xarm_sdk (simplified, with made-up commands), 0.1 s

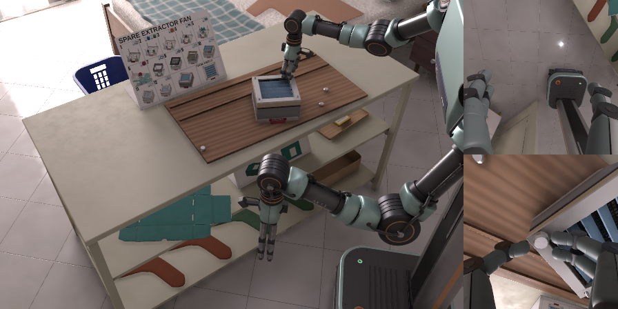R 541 -500 122, 0 1 -100, 30 95 1, 26, tips 0 -22 129, 12 20 131, -12 21 130. L 512 318 192, 0 0 -100, 0 -100 0, 126, tips 0 75 145, 12 -74 147, -12 -74 147. Base. Camera 450 1028 1214, 15 -68 -71, -98 -20 -2
right.set_servo_cartesian([541.1, -499.6, 121.7, 179.3, -0.2, 162.7])
right.set_gripper_position(174)
right.move_thumb(0.0, -22.1, 129.3)
right.move_index(11.5, 20.5, 130.7)
right.move_middle(-11.5, 21.2, 130.3)
left.set_servo_cartesian([512.0, 317.6, 192.4, 180.0, 0.1, 0.0])
left.set_gripper_position(850)
left.move_thumb(0.0, 75.1, 145.4)
left.move_index(11.5, -74.1, 146.5)
left.move_middle(-11.5, -74.1, 146.5)
base.move(0.0, 0.0, 0.0)

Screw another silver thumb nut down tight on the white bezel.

right.set_servo_cartesian([527.3, -504.8, 136.4, 179.3, -0.2, 168.7])
right.set_gripper_position(179)
right.move_thumb(0.0, -22.6, 129.4)
right.move_index(11.5, 21.0, 130.8)
right.move_middle(-11.5, 21.4, 130.2)
left.set_servo_cartesian([511.7, 317.5, 192.7, 180.0, 0.1, 0.0])
base.move(-0.1, 0.0, 0.0)
